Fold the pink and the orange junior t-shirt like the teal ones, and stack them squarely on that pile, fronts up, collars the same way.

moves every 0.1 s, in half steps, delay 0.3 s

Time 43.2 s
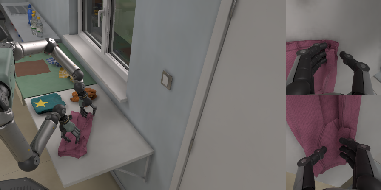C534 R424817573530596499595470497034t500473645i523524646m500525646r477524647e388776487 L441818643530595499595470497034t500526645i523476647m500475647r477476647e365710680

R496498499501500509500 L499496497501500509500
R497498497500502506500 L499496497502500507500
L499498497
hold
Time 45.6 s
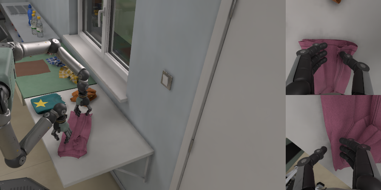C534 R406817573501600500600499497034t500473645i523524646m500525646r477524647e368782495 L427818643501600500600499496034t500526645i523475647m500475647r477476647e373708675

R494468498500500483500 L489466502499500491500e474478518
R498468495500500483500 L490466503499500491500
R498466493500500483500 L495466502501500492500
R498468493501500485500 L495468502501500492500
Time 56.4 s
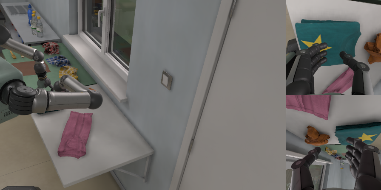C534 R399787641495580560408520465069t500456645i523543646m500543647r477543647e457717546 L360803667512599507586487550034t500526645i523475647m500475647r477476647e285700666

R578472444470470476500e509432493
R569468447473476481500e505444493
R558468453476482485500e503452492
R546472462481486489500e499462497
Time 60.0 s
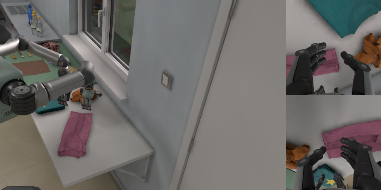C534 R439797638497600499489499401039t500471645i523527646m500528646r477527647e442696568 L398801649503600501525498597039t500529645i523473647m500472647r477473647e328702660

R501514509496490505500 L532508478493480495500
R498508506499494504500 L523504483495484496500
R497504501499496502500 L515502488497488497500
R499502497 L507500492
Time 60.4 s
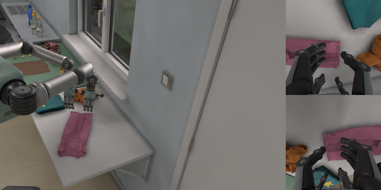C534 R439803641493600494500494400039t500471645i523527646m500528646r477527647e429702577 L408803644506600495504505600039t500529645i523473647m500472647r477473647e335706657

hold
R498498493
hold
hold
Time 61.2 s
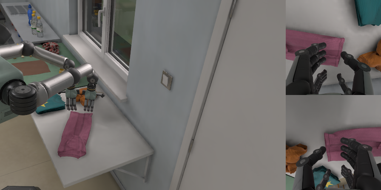C534 R439804643492599493503493400039t500471645i523527646m500528646r477527647e422706580 L411804642508599493498507600039t500529645i523473647m500472647r477473647e337708656

hold
hold
hold
hold
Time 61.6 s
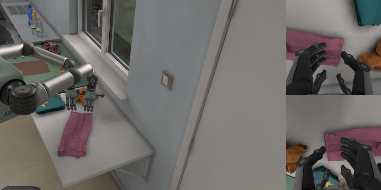C534 R439804643492599493502493400039t500471645i523527646m500528646r477527647e423705580 L411804642508599493498507600039t500529645i523473647m500472647r477473647e336708656

R496508492e495516502 L499506497e505510498
R498524493e495532502 L499522497e504526500
R498538493e492546504 L499538497e503542499
R500542496e490550505 L500544500e503546497
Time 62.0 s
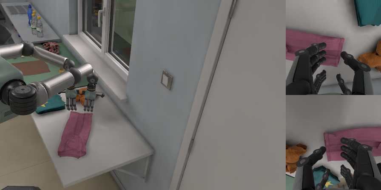C534 R439804643492599493502493400039t500471645i523527646m500528646r477527647e423705580 L411804642508599493498507600039t500529645i523473647m500472647r477473647e336708656

R498542495e490548503 L500542500e505544498
R498534493e495542502 L499534497e504538500
R498516493e497524501 L500516496e503522499
Re497512503 L499502497
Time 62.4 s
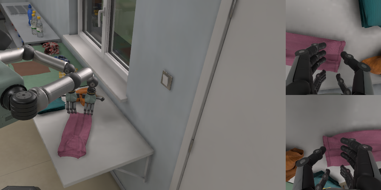C534 R439813642492599493502493400039t500471645i523527646m500528646r477527647e423713580 L411813642508599493498507600039t500529645i523473647m500472647r477473647e336715656

hold
hold
R498498495
hold
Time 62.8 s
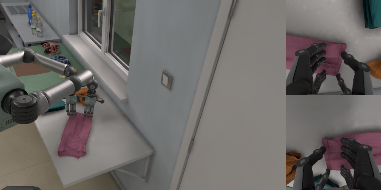C534 R439816642492599493503493400039t500471645i523527646m500528646r477527647e423718579 L411816642508599493498507600039t500529645i523473647m500472647r477473647e336720656

hold
hold
hold
hold
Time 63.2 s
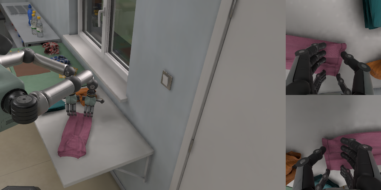C534 R439816643492599493502493400039t500471645i523527646m500528646r477527647e423718580 L411816642508599493498507600039t500529645i523473647m500472647r477473647e336720656

R498502495 L499504497
R498512495 L499514502
R497520497 L500520504
R499522497 L500520504
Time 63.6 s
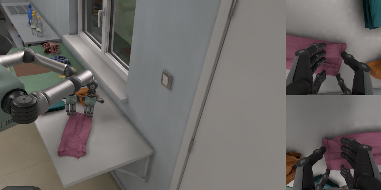C534 R439816643492599493502493400039t500471645i523527646m500528646r477527647e423718580 L411816642508599493498507600039t500529645i523473647m500472647r477473647e336720656

R497518497 L499518502
R496510494 L498512499
R498506493 L499508497
R498506493 L499506497
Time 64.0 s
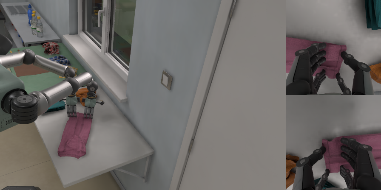C534 R439821643492599493503493400039t500471645i523527646m500528646r477527647e419722581 L411820643508599493498507600039t500529645i523473647m500472647r477473647e337722655

Lt500502501
hold
hold
Rt500498501 Lt500503501
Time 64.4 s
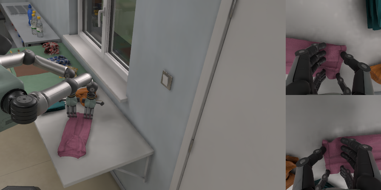C534 R439821643492599493502493400039t500471645i523527646m500528646r477527647e418723581 L411821643508599494498506600038t500528644i523473647m500472647r477473647e337723655

Rm500499500
hold
L498504499t500503501
Rt500498501m500499501
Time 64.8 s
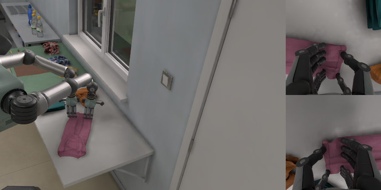C534 R439821643492599493502494400039t500471645i523527646m500528646r477527647e418723581 L411821643508599494498506600038t500528644i523473647m500472647r477473647e337723655

Rt500497501 Lt500504501
hold
hold
Rt500502500i500498500m500496500r500497500 L498504499500500500500t500499501i500503500m500503500r500503500
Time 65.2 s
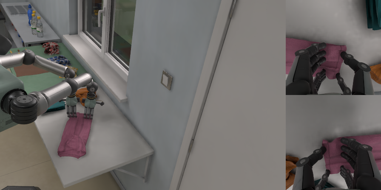C534 R439821643492599493502494400039t500471645i523527646m500528647r477527647e418723581 L411821643508599494498506600039t500529645i523473647m500472647r477473647e337723655

Rt500505500i500496500m500494499r500495500 L499504497504500501500t500496501i500505500m500505500r500505500
L499504497506500500500t500496500i500505500
R496504492t500505500i500496500m500494500r500495500 Lt500495500i500505500m500505500r500505500
Rt500505500i500496500r500495500 Lt500495500i500505500m500505500r500505500
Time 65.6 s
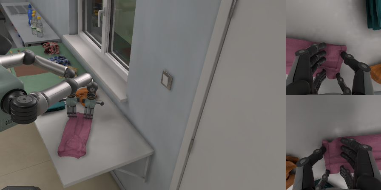C534 R439821643492599493502493400038t500471645i523527646m500527647r477526647e418723581 L411821643508600495498505600037t500528645i523474647m500473647r477474647e337723655

Rt500505500i500496500m500496500r500495500 Lt500495500i500505500m500505500r500505500
Ri500496500m500495500r500495500 L496504499t500495500i500506500m500505500r500505500
Rt500505500i500496500m500495500r500495500 Lt500495500i500506500m500505500r500505500
Ri500496500m500495500r500495500 Li500506500m500505500r500505500
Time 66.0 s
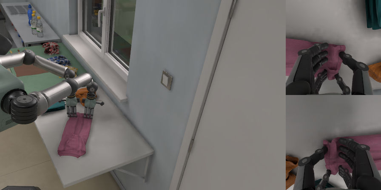C534 R439821643492599493502493400028t500477645i523522646m500522647r477521647e418723581 L411821643508600497498503600028t500524645i523479647m500478647r477479647e338723655

Rt500504500i500496500m500495500r500495500 Lt500496500i500506500m500505500r500505500
R498506495t500504500i500496500m500495500r500495500 Lt500496500i500506500m500505500r500505500
Rt500504500i500496500r500495500 L498506499t500496500i500506499m500505500r500505500
R498504495t500505500i500496500m500496500r500494500 Lt500496500i500506499m500505500r500505500
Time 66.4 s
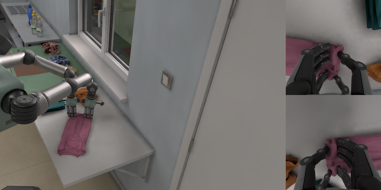C534 R439821643492599493502493400019t500481645i523518646m500518646r477516647e418723581 L411821643508600497498503600019t500519645i523485647m500483647r477485647e337723655

Ri500496500m500496500r500494499 Lt500495500i500506499m500505500r500505500
Rt500505500i500496500m500496500r500494499 L497504497i500505500m500505500r500506500
Rt500505500i500496500m500496500r500494499 Lt500495500i500505500m500505500r500506500
Rt500505500i500495500m500496500r500494500 Lt500499500i500505500m500505500r500506500
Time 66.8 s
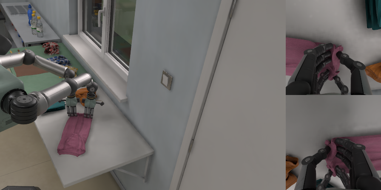C534 R439821643493599493502493400013t500484645i523514646m500515646r477511647e418724581 L411821643509600497498503600012t500516645i523491647m500487647r477490647e337723655

Rt500506499i500495500m500496500 Li500506500m500506500r500507500
Rt500501499i500495500m500496500r500494499 L498506499t500500499i500506499m500506499r500506499
Ri500495500m500501500r500493499 Lt500496499i500503499m500503499r500503499
Ri500495500 Lt500485494i500507496m500508497r500508496
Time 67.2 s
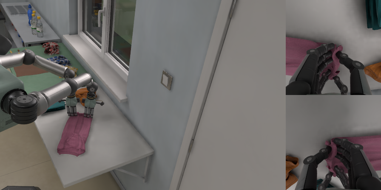C534 R439821643493599493502493400008t500487645i523510647m500513646r477508647e418723581 L411821643509600497498503600008t500515646i523494647m500489647r477494648e337723655

Ri500495500m500501500 Lt500475488i500511493m500512494r500512493
Rt500503499i500499499m500499500r500497498 Lt500472485i500513493m500515493r500514492
Rt500512495i500496497m500495498r500492496
Rt500521490i500491495m500490497r500487494 Lt500476487
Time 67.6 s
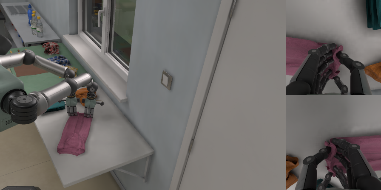C534 R439821643492599493502493400009t500486645i523505647m500513646r477504648e418723581 L411821643509600497498503600006t500515645i523499646m500491647r477499647e338723655

Rt500526486i500488494m500486495r500484492 Lt500478488
Rm500487495
Li500501500
Ri500498499
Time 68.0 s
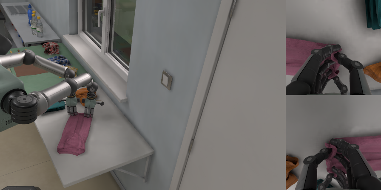C534 R439821643492599493502493400005t500490644i523499644m500512646r477503647e418724581 L411821643509600497498503600003t500509643i523509641m500489647r477503644e337723655

hold
hold
R497500490 L497502497499500502500
R497494490502502501500 L495496496
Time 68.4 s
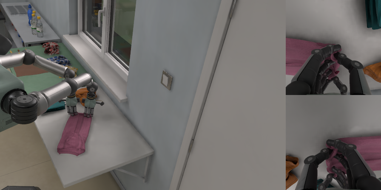C534 R439821643492599493503493400003t500491643i523492641m500512646r477503647e418724581 L411821643509600497498503600003t500509643i523510641m500489647r477503644e337723655

R500484489504504501500 L496486494499502502500
R501472485504504500500m500486495 L497476490i500501499r500508496
R501462481506502500500 L499466487502502501500m500519492r500508496
R501456475506502500500 L497458484
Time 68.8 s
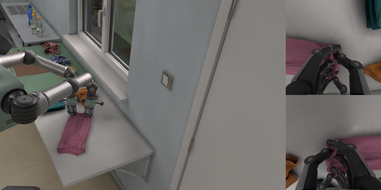C534 R439821643492599494502494400003t500492643i523492641m500513646r477503647e420722580 L411820643508600496498504600002t500508643i523510641m500488648r477504644e337723655

R502454473509502499500 L497456480506500500500t500481489e511466500
R500456472511500500500 L499456474510500502500e519456494
R498458470512500502500 L500458470513500500500e522454491
R501460468513500500500 L499460468513500500500
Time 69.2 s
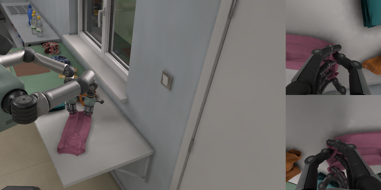C534 R439813640492600498500498400003t500493643i523492641m500513647r477503647e435715573 L411813641508600497499503600002t500507643i523510640m500488648r477505644e337719656

R501464464511500500500 L497464467513500500500
R499464461511500500500 L499464463511500500500
R500468460513500500500 L499468461513500500500e538428471
R500472460513500500500 L500470460513500500500e546414462
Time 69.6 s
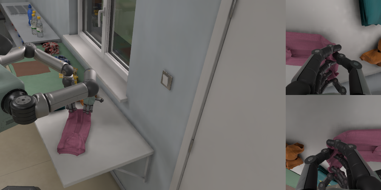C534 R439804634493599507500507400003t500493643i523492641m500513647r477503647e449708560 L411804635508599507500493600001t500506642i523510640m500487648r477505643e340710654

R500476460510500502500 L499474461512500502500i500501500e536440466
R498482465508500501500i500499500 L496482464508500501500t500482489m500520491e531458467
R498486476508500501500 L496486475506500500500e522468474
R498488482 L496490482504500500500
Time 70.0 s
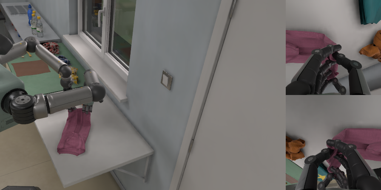C534 R439798626493598516500516401003t500493643i523492641m500513647r477503647e459705547 L411797627508598516500484599000t500505642i523510640m500487648r477507642e347697649

R498494489502500501500 L498494489m500521491
Rm500484494 L497496497502500501500
hold
hold
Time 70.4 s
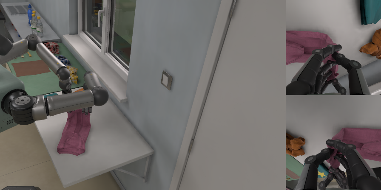C534 R439795621492597521500521402002t500493643i523492641m500514647r477503647e464704538 L411795622507598520500480598000t500504642i523511640m500487648r477510641e352691644

hold
hold
hold
R497498503
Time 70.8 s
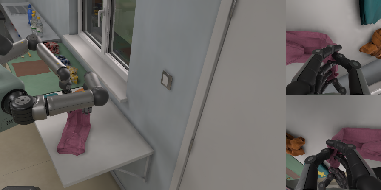C534 R439795621492597521500521402002t500493643i523491641m500513647r477503647e464704537 L411795622507598521500479598000t500504642i523511640m500487648r477510641e353690643

hold
hold
R500500500
hold
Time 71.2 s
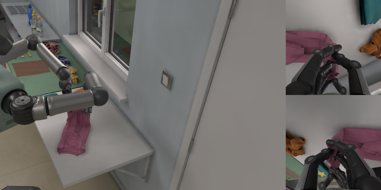C534 R439795621492597521500521402002t500493643i523491641m500513647r477503647e464704538 L411795622507598521500479598000t500504642i523511640m500487648r477510641e353690643

R498498499
hold
B495496500
B485487500
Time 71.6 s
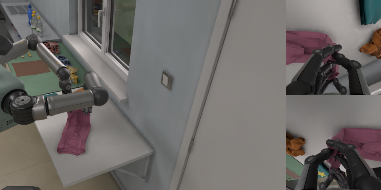C534 R439795621492597521500521402002t500493643i523491641m500513647r477503647e464705538 L411795622507598521500479598000t500504642i523511640m500487648r477510641e353690643

L498498495 B474476500
B465468499
B460463499
B459463499
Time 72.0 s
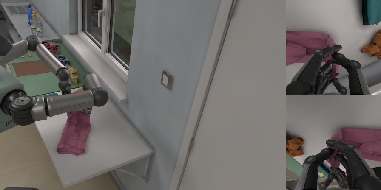C534 R439796617492598520500520402002t500493643i523491641m500513647r477503647e464704535 L411795618507598520500480598000t500504642i523511640m500487648r477510641e353690640

B463466499
B471474499
B482484500
B493494500
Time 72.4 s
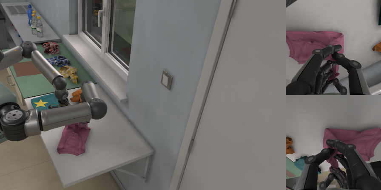C534 R440795592492597521500521402002t500493643i523491641m500513647r477503647e465704512 L412794592507597521500479598000t500504642i523511640m500487648r477510641e354690618

hold
hold
hold
hold
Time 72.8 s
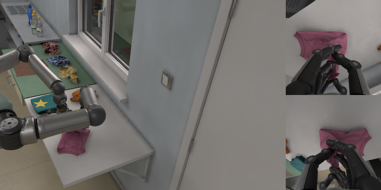C534 R440795583492597521500521402002t500493643i523491641m500514647r477503647e465705500 L412795583507598521500479598000t500504642i523511640m500487648r477510641e354691606

hold
hold
hold
hold
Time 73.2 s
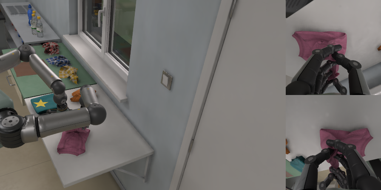C534 R440795584492597521500521402002t500493643i523491641m500514647r477503647e465705500 L412795584507598521500479598000t500504642i523511640m500487648r477510641e354691606

hold
hold
R496498492503500499500 L496500492503500499500
R496502488504500500500 L496502488
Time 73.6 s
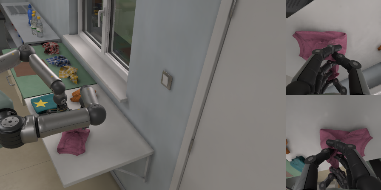C534 R440795584492597521500521402002t500493643i523491641m500514647r477503647e465705500 L412795584507598521500479598000t500504642i523511640m500487648r477510641e354691606

R497506484504500500500 L494506481504500500500
R497508480506500500500 L494508476506500500500e524492475
R495512473508500501500 L493514472509500499500e533486463
R497516467511500500500 L495516468511500500500e532496465
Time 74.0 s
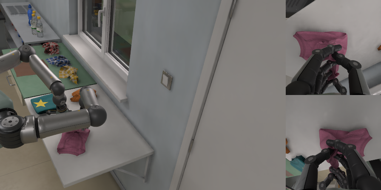C534 R440796582492597523500523403002t500493643i523491641m500514647r477503647e466705498 L412795583508597522500478598000t500504642i523511640m500487648r477510641e355691605

R497520467511500500500 L494522466511500500500e534512466
R497522469509500499500 L493522467509500499500e531516467
R496522471509500499500 L492524469509500499500
R498524471509500499500 L494524470509500499500
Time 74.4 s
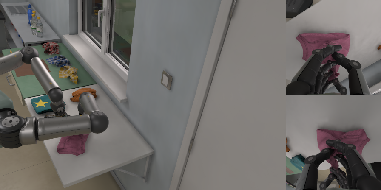C534 R440799576492595529500529404002t500493643i523491641m500513647r477503647e469708491 L411799577508596529500471596000t500504642i523511640m500487648r477510641e361689599

R500524472508500501500 L496526471509500499500
R499526474508500501500 L497528473508500501500
R496530475508500501500 L496530475508500501500
R499528478507500498500 L496528477506500500500
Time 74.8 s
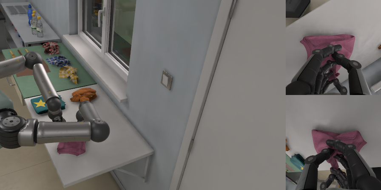C534 R439804570492593535500535406002t500493643i523491641m500513647r477503647e471712481 L410804570508593535500465594000t500504642i523511640m500487648r477511641e367693591

R499524480507500498500 L494526481504500500500
R499520485 L497520486504500500500
R500516487504502501500 L496516488504500500500
R499510491 L496510492
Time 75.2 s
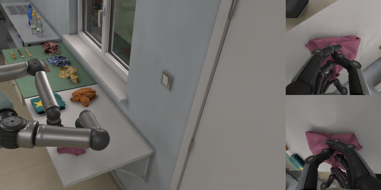C534 R440811565492591540500540408002t500494642i523491641m500513647r477503647e472716473 L410811565508591540500460592000t500504641i523511640m500487648r477511640e373699584

R498504495 L498506495
hold
R497498501 Lr500501500
hold
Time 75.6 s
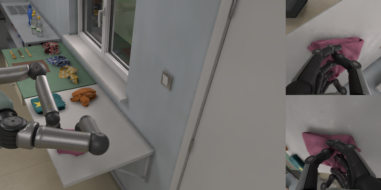C534 R440814563492590542499542409002t500494642i523491641m500513647r477503647e472719469 L410814563508590542500458591000t500504641i523511640m500487648r477511640e375702580

hold
hold
R498498499
hold
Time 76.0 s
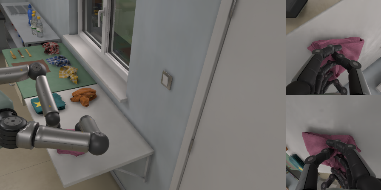C534 R440814563492590542499542409002t500494642i523491641m500513647r477503647e472719469 L410814563508590542500458591000t500504641i523511640m500487648r477511641e376702580

hold
R498500499t500514492i500505502m500489495r500490495 Lt500489493i500495502m500516493r500495502
R499500497498500499500t500494500i500517505m500504499r500510500 L496500499498500499500t500508501i500476507m500499498r500476507
R500500496496498499500t500474502i500540506m500518500r500525500 L495500496496500500500t500527504i500463507m500481499r500463507
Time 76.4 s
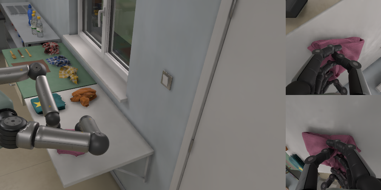C534 R440814563492590542499542409002t500494642i523491641m500513647r477503647e472719469 L410814563508590542500458591000t500504641i523511640m500487648r477511641e376702580

R499500497494498498500t500472503i500535505m500519501r500531500 L495500496494500500500t500533504i500460505m500483499r500460505
R496500499492500499500t500468502m500522500r500528499 L498498499494500500500t500532503i500469501m500479499r500469501
R496498500492500499500t500481501i500517500m500513500r500518499 L497498501492500499500t500520500i500480499m500486499r500481499
R497496501492500499500t500490500r500508499 L497498501489500500500t500510500i500490499m500492499r500490499
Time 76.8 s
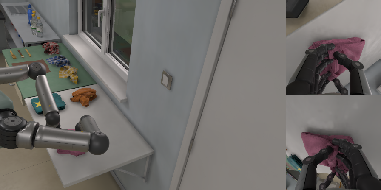C534 R440815562492591540500540409020t500484644i523514646m500521647r477515647e472719469 L410815562508591540500460592018t500515643i523488647m500479648r477488647e375702581

R498498499490500498500m500502500r500503500 L498498499489500500500
R498498499489500500500 L498496499489500500500t500501500m500499500
R497498501489500500500 L497498501489500500500
R499496502489500500500 L497498501492500499500
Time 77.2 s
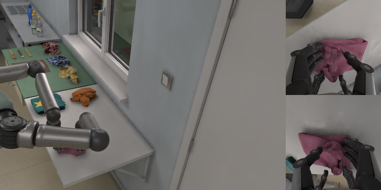C534 R440815562493594534500535406059t500461645i523535647m500537647r477538646e472718473 L410815562508594534500466594058t500539645i523463646m500463647r477463647e373702585

R496496500489500500500 L497498501492500499500
R497498501492500499500 L497496501490500498500
R497498501492500499500 L497498501492500499500
L498498499494500500500
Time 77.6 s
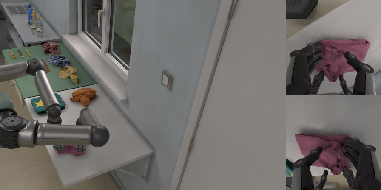C534 R440814562492596527500527404059t500461645i523537647m500538647r477538647e471717479 L410814562508596527500473596059t500539645i523462646m500462647r477462647e370702589

R497498501496500499500 L498498499496500500500
hold
R496498499498500499500
hold
